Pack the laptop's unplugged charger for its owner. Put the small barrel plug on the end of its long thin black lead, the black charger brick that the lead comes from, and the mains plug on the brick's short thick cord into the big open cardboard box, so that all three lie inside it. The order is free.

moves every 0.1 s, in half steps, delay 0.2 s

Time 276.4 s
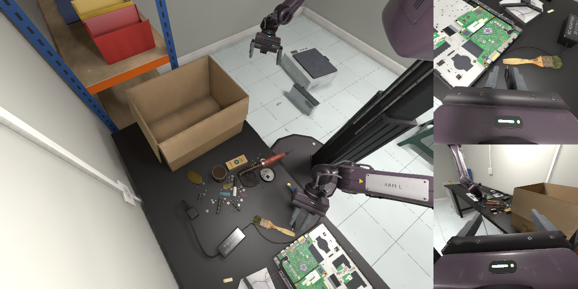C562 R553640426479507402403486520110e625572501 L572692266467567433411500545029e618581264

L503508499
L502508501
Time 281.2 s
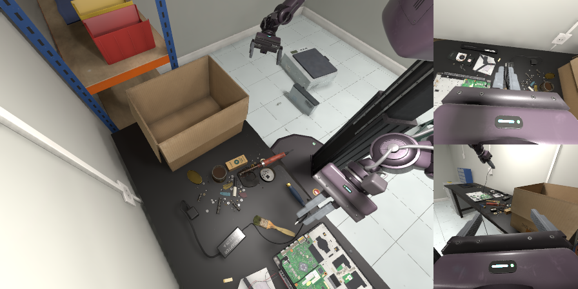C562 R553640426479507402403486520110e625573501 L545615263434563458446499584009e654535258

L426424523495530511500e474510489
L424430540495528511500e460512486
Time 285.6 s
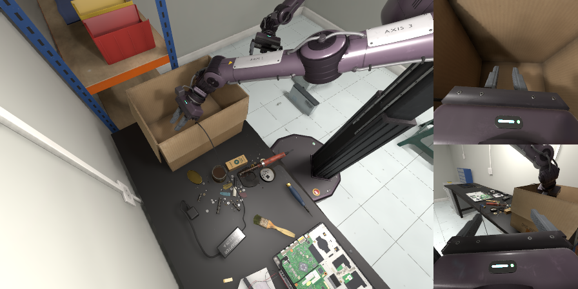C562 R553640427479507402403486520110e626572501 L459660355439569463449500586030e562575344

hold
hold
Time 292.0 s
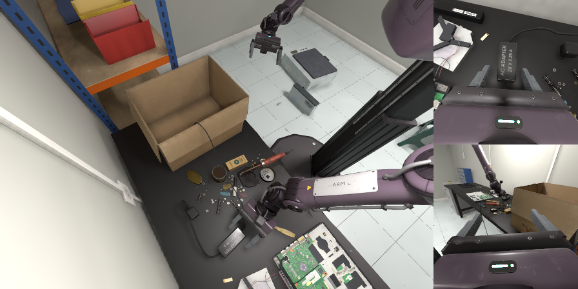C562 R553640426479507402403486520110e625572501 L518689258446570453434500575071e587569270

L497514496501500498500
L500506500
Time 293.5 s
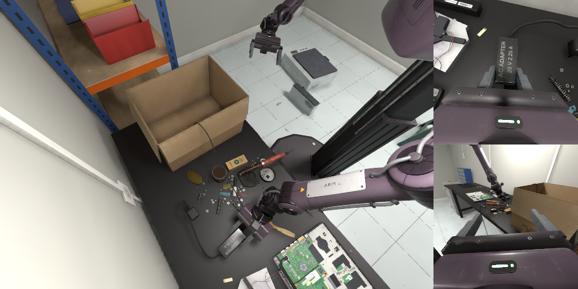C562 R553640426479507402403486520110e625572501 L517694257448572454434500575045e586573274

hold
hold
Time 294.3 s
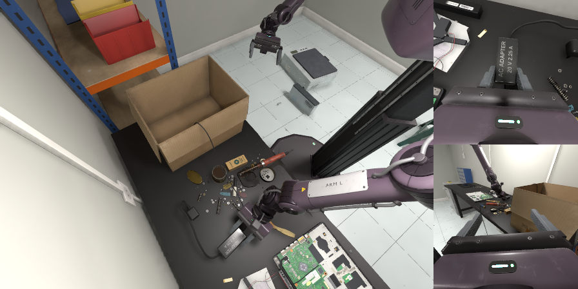C562 R553640426479507402403486520110e625572501 L517692257447571454434500575044e586572273

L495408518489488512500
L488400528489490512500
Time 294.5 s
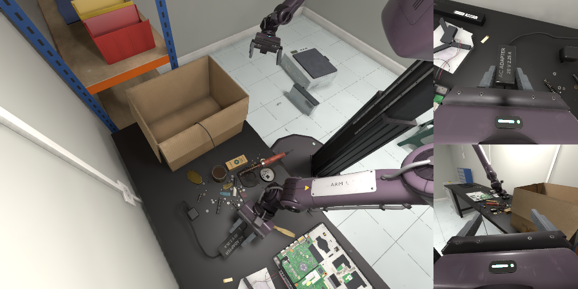C562 R553640426479507402403486520110e626572501 L517683258447568449431500573046e588566268

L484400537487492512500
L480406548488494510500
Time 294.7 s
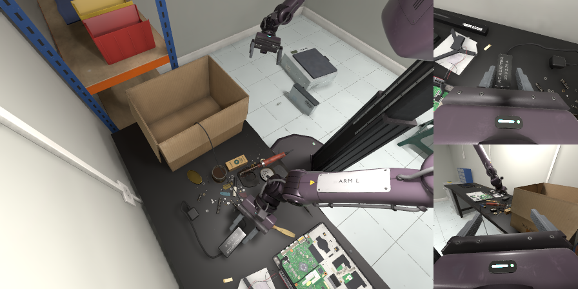C562 R553640426479507402403486520110e626572501 L516675259446564446429500570045e589564267

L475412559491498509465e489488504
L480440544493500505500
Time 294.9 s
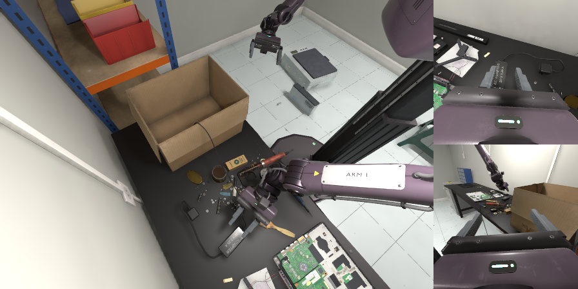C562 R553640426479507402403486520110e625572501 L514662265445558440427500568035e591559264

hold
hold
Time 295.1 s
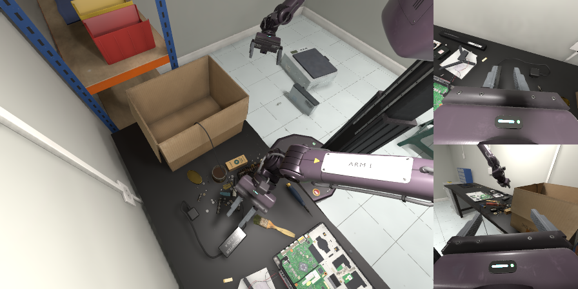C562 R553640426479507402403486520110e625572501 L512655270444556439426500568035e590558264

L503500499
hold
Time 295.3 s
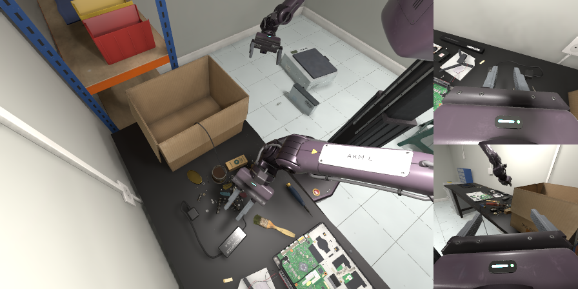C562 R553640427479507402403486520110e625572501 L510652272443554438426501568033e590558265

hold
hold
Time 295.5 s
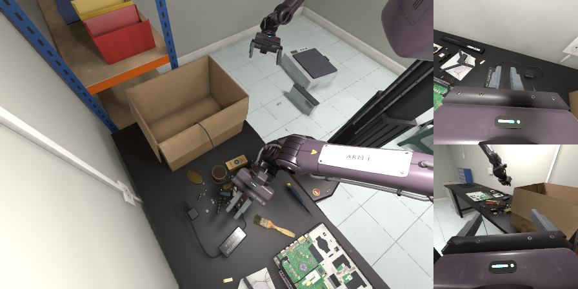C562 R553640426479507402403486520110e625572501 L510652272443554438426501568012e590558265

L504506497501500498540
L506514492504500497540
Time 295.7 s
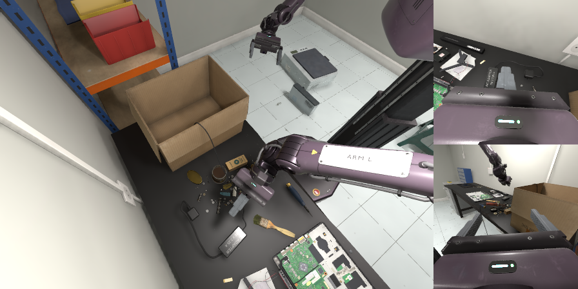C562 R553640426479507402403486520110e626572501 L510652272443554438426500568000e590558265

L510528485504502496540
L514542478507504495540
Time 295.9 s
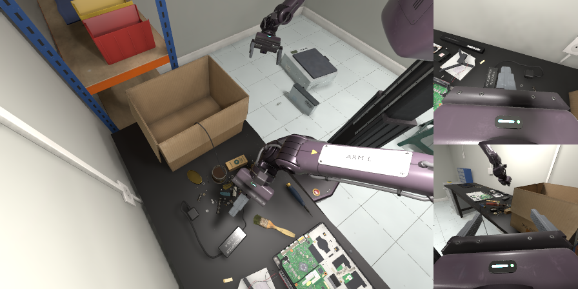C562 R553640426479507402403486520110e626572501 L511653271444555438426501568000e590559265

L515552474508504493540
L518554473509502491540
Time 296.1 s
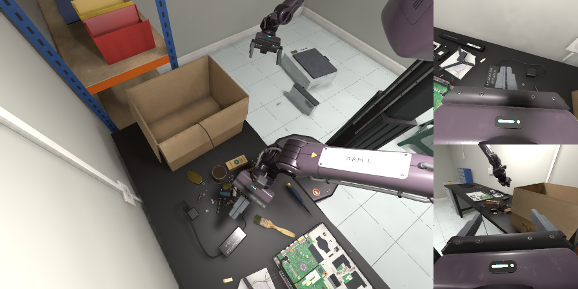C562 R553640426479507402403486520110e626572501 L512657269444557440427501568016e590559265

L518556473512502490532
L516556472511504492500
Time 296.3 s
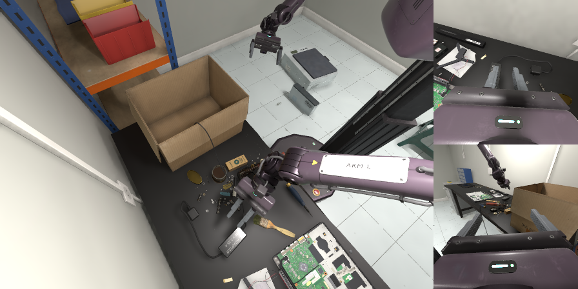C562 R553640426479507402403486520110e626572501 L513662267445560442428501569037e590559265

L515556474509504491500
L512556477509504491500
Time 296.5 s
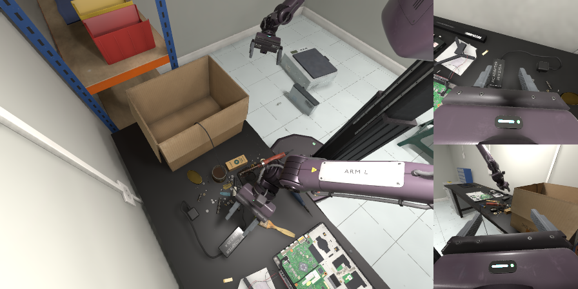C562 R553640426479507402403486520110e626572501 L514668264447564445428500570066e590561265

L507548481508502493500
L504540484
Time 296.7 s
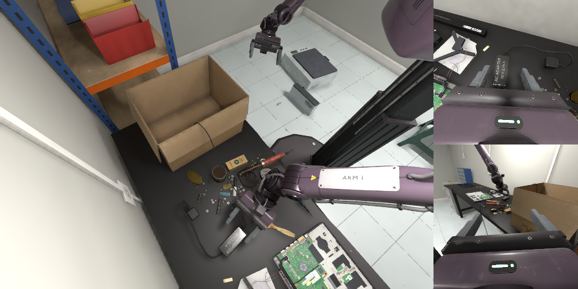C562 R553640426479507402403486520110e626572501 L516675261448568448429500571069e590563266

L500536487
L496534489
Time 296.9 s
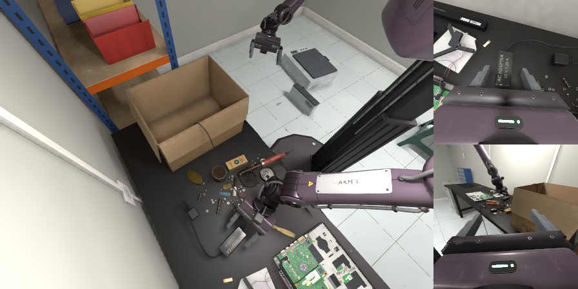C562 R553640426479507403403486520110e626572501 L516681258450571451430500571069e589565268

L496534491
L496532491
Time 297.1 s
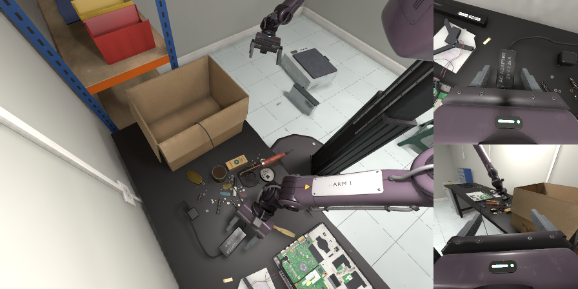C562 R553640426479507403403486520110e625572501 L516685257450571451430500571069e588568270

L495524493
L496516496
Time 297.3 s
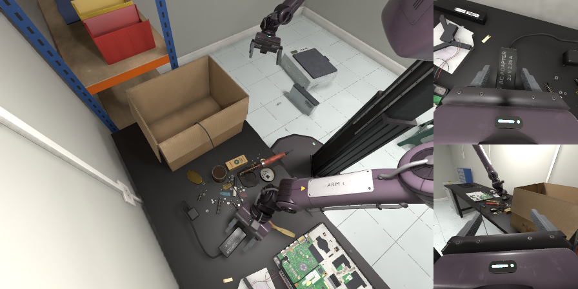C562 R553640426479507402403486520110e625572501 L515690255450572451430500571069e586573273

hold
hold
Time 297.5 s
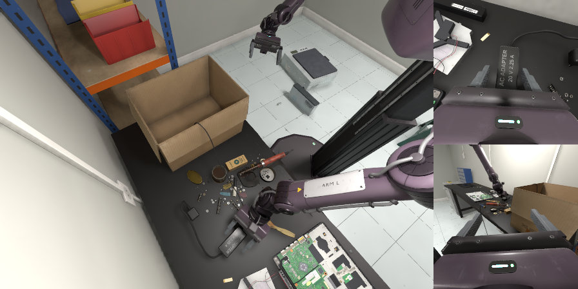C562 R553640426479507402403486520110e625572501 L515692254450571451430500571069e586574274

L503498499500500500460
L502498501500500500460
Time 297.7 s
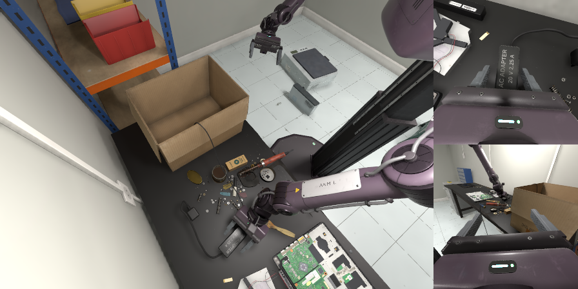C562 R553640426479507402403486520110e625572501 L514694254450572451430500571069e585575275

L502498501500500500460
hold
L502498501500500500460
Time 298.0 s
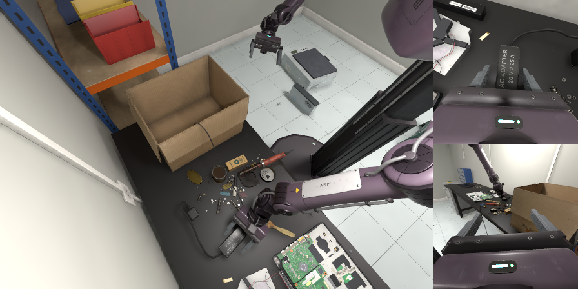C562 R553640426479507402403486520110e626572501 L514694254450572451430500571069e585575275

L504498502500500500460
L504498500500500500490
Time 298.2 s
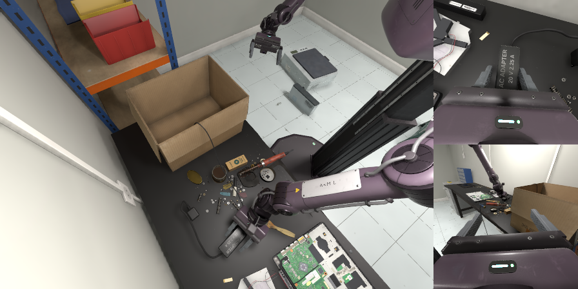C562 R553640426479507402403486520110e626572501 L514694254450572451430500571051e585575275

L503498499500500500490
L503498499500500500490
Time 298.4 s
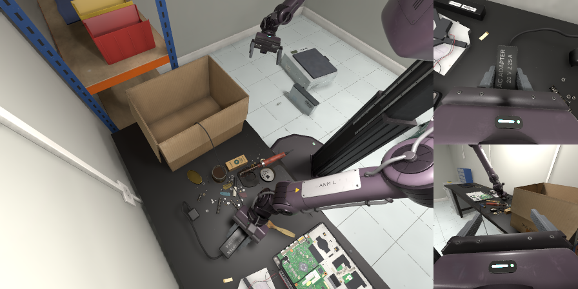C562 R553640426479507402403486520110e626572501 L514694254450572451430500571045e585575275

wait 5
L502488501
L502476501499500502500
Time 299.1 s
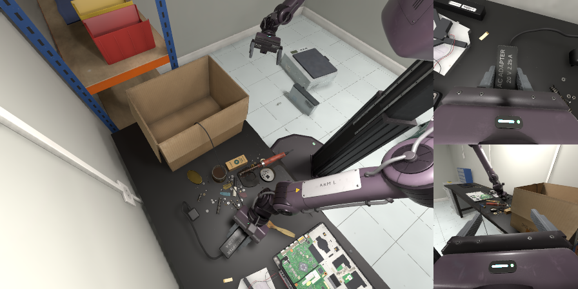C562 R553640426479507402403486520110e626572501 L514694254450572451430500572044e585575275

L499456502495500506500e499472484
L498438504491500509500
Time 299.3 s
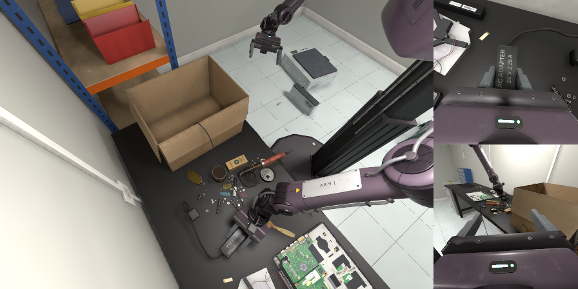C562 R553640426479507402403486520110e625572501 L514693254450572451430500571044e586574275

L494418508490500511500
L493404514488500514500
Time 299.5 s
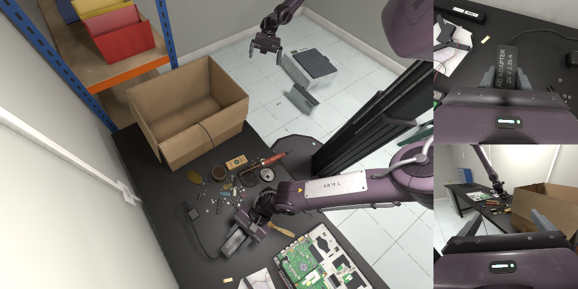C562 R553640426479507402403486520110e626572501 L514689254449570450430500572044e586571272

L486398524487500513500
L480396535487500513500
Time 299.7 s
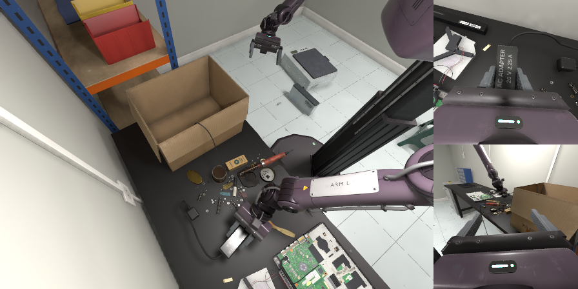C562 R553640426479507402403486520110e626572501 L513678255446565447430500572044e589564267

L473400545489498512500
L471408553491496509500
